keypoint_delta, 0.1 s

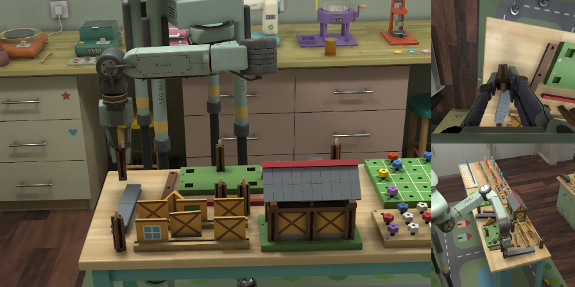R -270 726 1556, 0 100 0, 99 0 15, 21. Base. Camera 831, -1 41 91, 100 3 0

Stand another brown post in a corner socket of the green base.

R545487519511500502487500496 B500500500
